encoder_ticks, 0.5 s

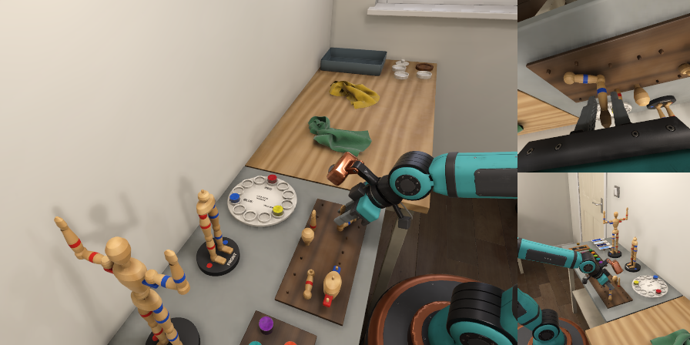R joints 5 -33 144 7 32 -11, 437 -15 63, 59 2 -81, -3 100 0, 26. Camera 324 562 679, 41 -66 -63, -88 -48 -7
2100,1678,3692,2131,2412,1919,26

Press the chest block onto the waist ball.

2068,1622,3652,2100,2524,1963,26
